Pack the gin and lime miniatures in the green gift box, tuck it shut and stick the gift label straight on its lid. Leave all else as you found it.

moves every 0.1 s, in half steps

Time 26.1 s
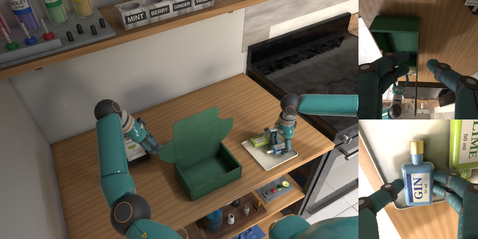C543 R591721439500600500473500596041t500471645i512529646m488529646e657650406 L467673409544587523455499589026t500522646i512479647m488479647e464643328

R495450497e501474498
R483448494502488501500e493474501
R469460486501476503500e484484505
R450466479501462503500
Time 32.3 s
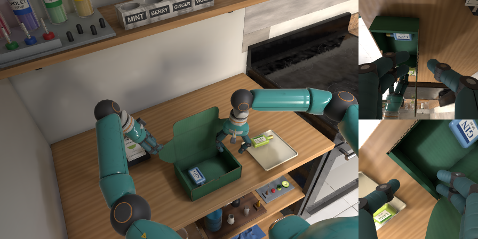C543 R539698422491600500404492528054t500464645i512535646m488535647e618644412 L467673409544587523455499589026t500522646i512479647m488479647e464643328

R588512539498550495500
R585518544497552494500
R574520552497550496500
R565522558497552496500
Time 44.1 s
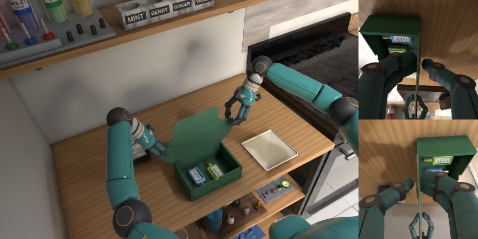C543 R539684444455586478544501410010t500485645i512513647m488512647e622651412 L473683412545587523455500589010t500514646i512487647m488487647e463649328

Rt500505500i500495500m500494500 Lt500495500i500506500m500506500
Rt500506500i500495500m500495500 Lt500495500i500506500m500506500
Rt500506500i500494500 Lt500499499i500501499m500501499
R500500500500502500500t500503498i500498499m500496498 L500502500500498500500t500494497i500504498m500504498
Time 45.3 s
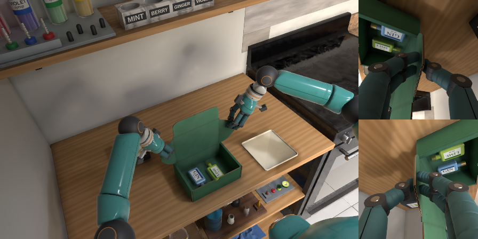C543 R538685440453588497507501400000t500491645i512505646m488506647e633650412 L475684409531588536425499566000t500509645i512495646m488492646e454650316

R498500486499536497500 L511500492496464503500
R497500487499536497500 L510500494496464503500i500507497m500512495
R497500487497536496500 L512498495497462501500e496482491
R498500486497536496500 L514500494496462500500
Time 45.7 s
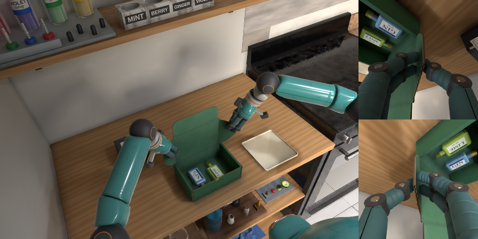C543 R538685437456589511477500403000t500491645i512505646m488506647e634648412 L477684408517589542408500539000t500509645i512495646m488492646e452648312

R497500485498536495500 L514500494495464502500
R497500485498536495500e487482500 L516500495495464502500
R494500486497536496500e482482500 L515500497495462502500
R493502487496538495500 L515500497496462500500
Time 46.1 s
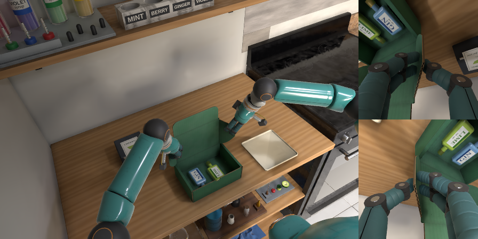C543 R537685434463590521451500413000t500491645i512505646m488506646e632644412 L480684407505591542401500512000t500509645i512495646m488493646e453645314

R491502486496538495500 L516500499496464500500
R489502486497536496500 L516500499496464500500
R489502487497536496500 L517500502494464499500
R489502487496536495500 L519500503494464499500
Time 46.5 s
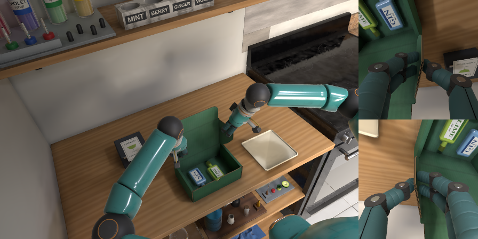C543 R535685431472592528429500430000t500491645i512505646m488506646e625642412 L483684407494592539401500485000t500509645i512495646m488493646e456643318

R486502488493536496500 L518500505494464499500
R485502490495536497500 L519500507494464499500
R485502490495536497500 L519500507496464500500i500509495m500509496
R486506488496534498500 L518502505498466499500
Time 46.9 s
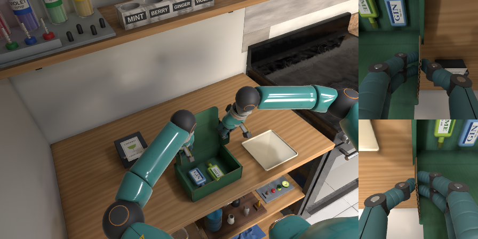C543 R533685429482593531413500451000t500491645i512506646m488506646e617641411 L487684408485593533409500458000t500509645i512494647m488494646e461641324

R498514479509522505500 L519510490511478506500
R512522468523508512500t500514493i500492496m500489496 L520518474523490512500
R521530464530500516500 L518528464529498513500m500507498
R521536464530498516500e533514506 L517534464531502514500
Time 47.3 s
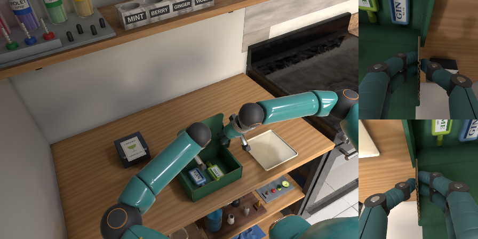C543 R534688423479586547408499460000t500491645i512506646m488506646e619643411 L491687403475586544414501449000t500509645i512493647m488495645e458643321

R519542467530498516500 L515538467532504517500e477520470
R517544471530496516500 L513542471529504517500
R518544478529492513500 L508544475527508518500
R518544482529488508500 L505544478526512520500
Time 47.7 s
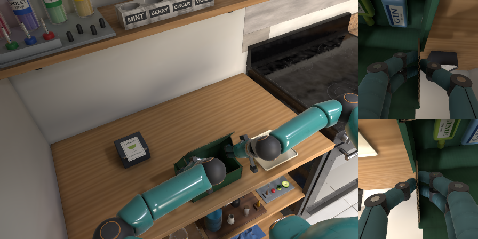C543 R538695417468569565410499457000t500491645i512506646m488506646e623648412 L494694397466569564412501452000t500508645i512493647m488494646e454649316

R514536487526488507500 L500538482521512515500
R509528491520492506500 L500530487516508513500
R506516497510496503500 L499518493507504508500
L498510499501502503500
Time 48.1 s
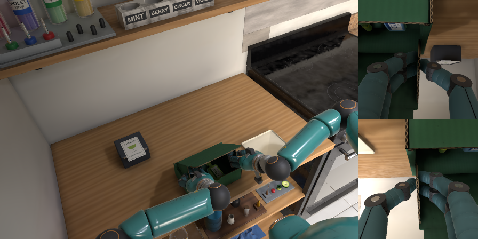C543 R539701415461556572413502451000t500491645i512506646m488506646e624654412 L494699394464557574409498457000t500508645i512493647m488494646e452655313

Ri500490495m500489496
hold
Rt500510495i500492496m500492497
Rt500503499i500497499m500497499
R503500499t500499500i500501500m500501500
Rt500498500i500502500m500502500
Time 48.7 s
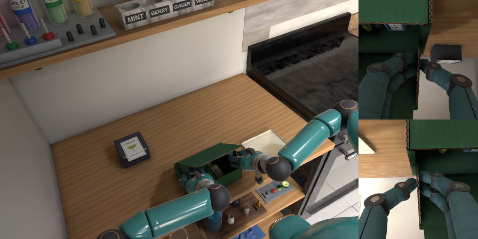C543 R540701415461557572413502451001t500490645i512508647m488508647e625654412 L494699394464556574409498458000t500508645i512493647m488494646e452655313

R505496496t500497500i500503500m500503500
R513484480t500496500i500504500m500503500
R521470464t500488500i500513499m500513499 Li500511494m500509496
R528464463498498499500t500488500i500514499m500515499
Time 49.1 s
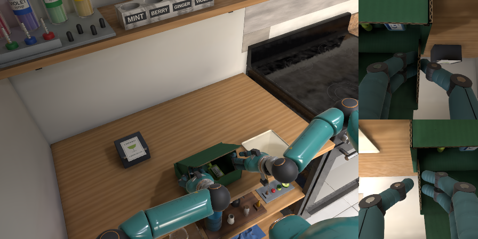C543 R543696409461557572413502451017t500482645i512516647m488515646e625652412 L494699394464556574409498458000t500508645i512493646m488494646e452655313

R535468475491494500500i500511500m500512500
R554478510478486500500t500495500e613480491
R566486543467478499500t500498500m500502500e669470470
R558486562460472499500
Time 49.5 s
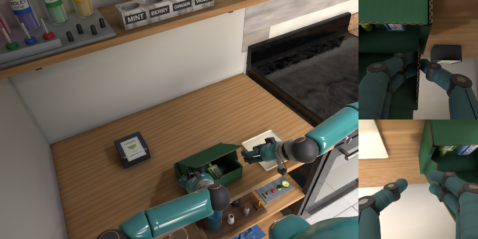C543 R555692413453570554420492441032t500475645i512524647m488524646e647647409 L494699394464556574409498458000t500508645i512493646m488494646e452655313

R535476568456470502500
R495468571455472504500
R459462576455472504500e481508510 L498506499
R442466569456470502500
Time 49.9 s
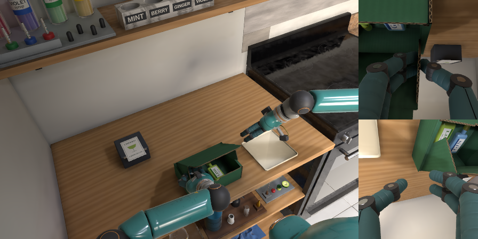C543 R552686428444581517434469432032t500475645i512524647m488524646e660641404 L494699394464557574409498458000t500508645i512493646m488494646e452655313

R444474561459472501500
R440476550465476502500
R424498530470478502500
R407516515473482500500
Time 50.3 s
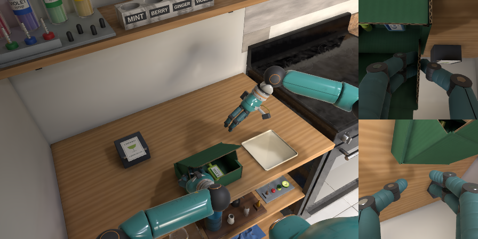C543 R539682436443581487446451431032t500475645i512524647m488524646e639647411 L494699394464557574409498458000t500508645i512493646m488494646e452655313

R400528502478484500500
R406530494481488502500
R424526495486492502500
R445520497491494500500
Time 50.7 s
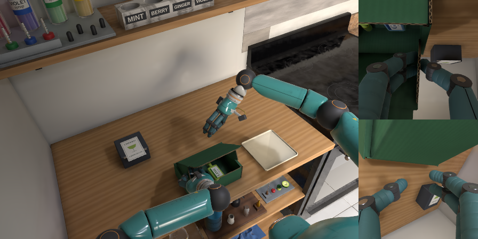C543 R518689434445577468454440435032t500475645i512524647m488524646e613653411 L494699394464557574409498458000t500508645i512493646m488494646e452655313

R474512498496498500500
R493502501
R501500503
hold
hold
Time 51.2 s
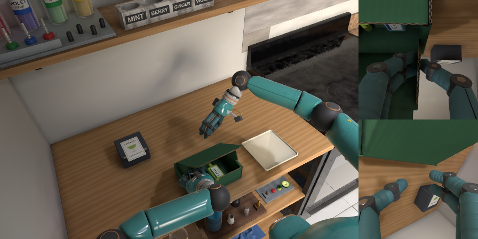C543 R516689434445577467454439435032t500475645i512524647m488524646e608653410 L494699394464557574409498458000t500508645i512493646m488494646e452655313

hold
R501502503
hold
hold
R489514494t500498500i500502500m500502500e493498496
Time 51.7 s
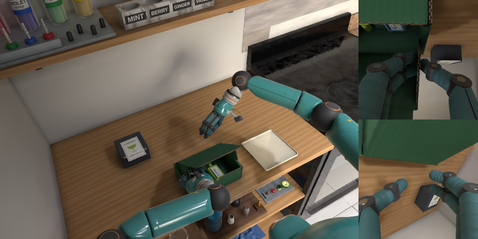C543 R516690434445577467454439435032t500475645i512524647m488524646e608654410 L494699394464557574409498458000t500508645i512493646m488494646e452655313

R480526487499502497500t500490500i500510500m500510500
R475530483t500481500i500518500m500518500
R478536482499502497500t500476500i500524500m500524500
R478534482499502497500t500480500i500521500m500520500
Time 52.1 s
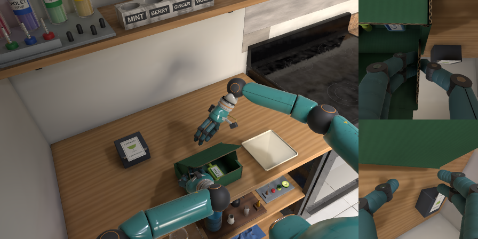C543 R512695432446577467453439436057t500462646i512536647m488536647e605656409 L494699394464557574409498458000t500508645i512493646m488494646e452655313

R477530484499502497500
R481528484499502497500
R488526485
R494522486
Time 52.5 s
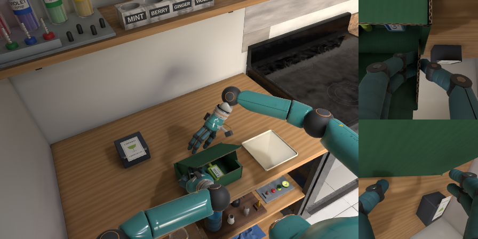C543 R507702428447578467450440437089t500446646i512553647m488552647e602659408 L494699394464557574409498458000t500508645i512493646m488494646e452655313

R496518487m500501500
R498512490
Li500512494m500508497
hold
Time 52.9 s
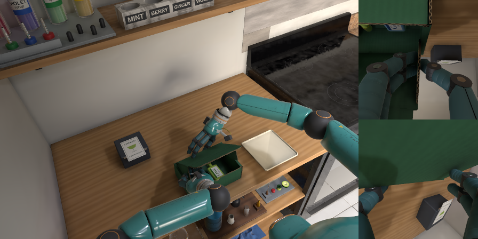C543 R507705425447578467450440437090t500446646i512553647m488553647e603660408 L494699394464557574409498458000t500509645i512493647m488493646e452655313

hold
L498502499t500494498i500506498m500504499
Lt500501500i500501500m500501500
L499502497t500501500i500499500m500499500
Rt500499500i500499499 L500498496t500502500i500497500m500497500
L506490485t500503499i500496499m500496499
L512482477t500508500i500491500m500491500
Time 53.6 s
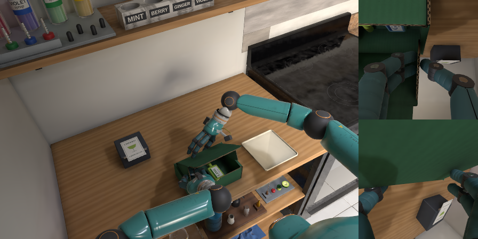C543 R507705425447578467450440437090t500446646i512554646m488553647e603660408 L495698391464557574409498458005t500512645i512490646m488490646e452654312

L521482481500498491500t500510500i500489500m500489500
L532486490499496479500t500508501
L548486491500492469500
Ri500499501 L562482489501488460500t500502500
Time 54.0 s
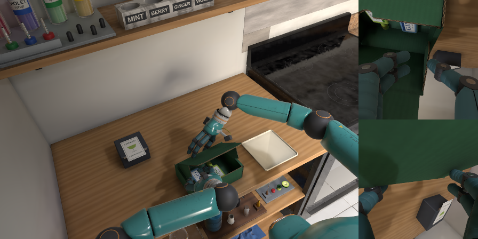C543 R507705425447578467450440437090t500445646i512553646m488553647e603660408 L504694388472563573413514454025t500522646i512480647m488480646e453654314

L574480487500488453500e516506526
L580476485498486447500
L577472486500486444500
L570472487502486445500
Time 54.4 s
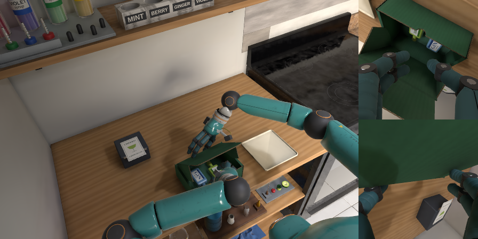C543 R507705425447578467450440437090t500445646i512553647m488553647e603660409 L521689385492570571431547445025t500522645i512479647m488480646e456657319

L557470489500486444500
L546466494500486444500
L530454498502486445500
L516440499502486445500
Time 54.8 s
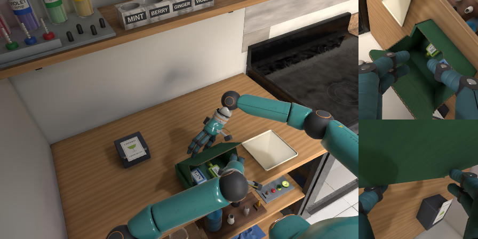C543 R507705425447578467450440437090t500445646i512553647m488553647e603660409 L531680384514569571463571440025t500522645i512479647m488480646e457662319

L493432505500486444500
L474432511500486444500
L463442510500486444500
L459458506501486446500
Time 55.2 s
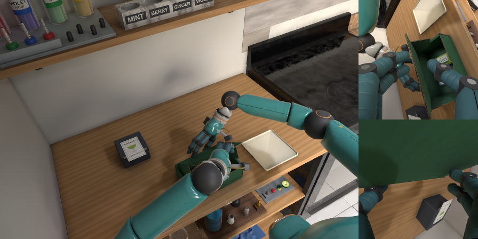C543 R507705425447578467450440437090t500445646i512553647m488553647e603660408 L526666386534558574502578437025t500522645i512479647m488480646e451666309

L454486501502488452500
L453514496501490458500
L463524492500492469500e490542432
L476522494501494480500e495528453
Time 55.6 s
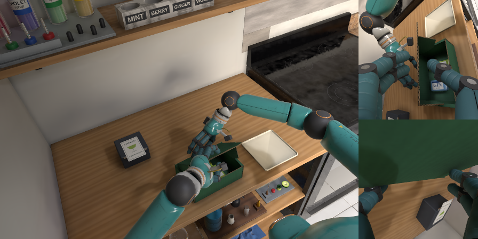C543 R507705425447578467450440437090t500445646i512553647m488553647e603660408 L517668385544547577528574439025t500522645i512479647m488480646e448676293

L488512496500498491500
hold
R500500500 L500502500500500500500
hold
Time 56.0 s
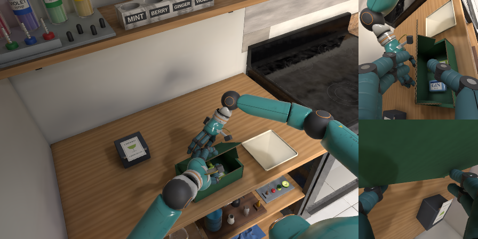C543 R507705425447578467450440437090t500445646i512553647m488553647e603660409 L516669384544545577531573439025t500522645i512479647m488480646e448678290

L501500503t500496500i500504500m500503500
L508498515495496497500i500505500m500504500
L513498527489494494500t500496500i500505500
L517504532491496495500t500496500i500505500m500504500
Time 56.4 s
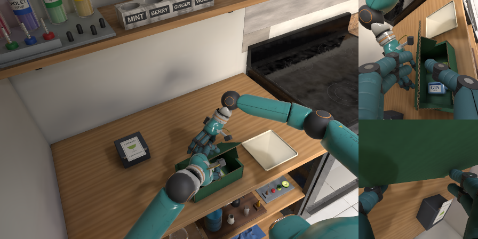C543 R507705425447578467450440437090t500445646i512553647m488553647e603660408 L518668388544548576534570437017t500518645i512484647m488483646e449678295

L516512531t500496500i500505500m500504500
L517516529t500496500i500505500m500504500
L517518529t500496500i500505500m500504500
L517518529t500496500i500505500m500504500
